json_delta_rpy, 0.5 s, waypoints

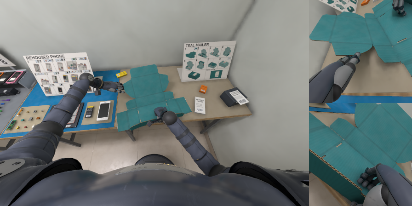R 424 -20 839, -1 0 -100, 94 35 -1, 43, tips 15 19 124, 21 77 125, 4 76 125, -12 75 121, -27 78 109. L 578 302 890, -2 5 -100, -55 83 5, 29, tips 55 -104 74, 26 -143 98, 4 -153 102, -17 -144 97, -39 -123 85. Base. Head 1 57. Camera 118 2 1508, 54 1 -84, 2 -100 0

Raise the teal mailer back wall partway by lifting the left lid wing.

{"right": {"position": {"x": -1.5, "y": -1.3, "z": -9.1}, "rotation": {"roll": -0.8, "pitch": 1.4, "yaw": 0.0}, "grip": 0.27, "thumb": {"thumb_x": -0.2, "thumb_y": 9.0, "thumb_z": -0.6}, "index": {"index_x": 0.0, "index_y": -4.7, "index_z": -0.1}, "middle": {"middle_x": 0.0, "middle_y": -3.1, "middle_z": 0.0}, "ring": {"ring_x": 0.0, "ring_y": -4.4, "ring_z": 0.0}, "little": {"little_x": 0.0, "little_y": -4.3, "little_z": 0.0}}, "left": {"position": {"x": -73.8, "y": -28.1, "z": 57.4}, "rotation": {"roll": -0.3, "pitch": 0.5, "yaw": -9.1}, "grip": 0.31, "index": {"index_x": 0.5, "index_y": -0.3, "index_z": -1.7}, "middle": {"middle_x": -0.1, "middle_y": -0.1, "middle_z": -0.2}, "ring": {"ring_x": 0.1, "ring_y": 0.0, "ring_z": -0.1}}, "head": {"pan": -0.2, "tilt": -0.1}}
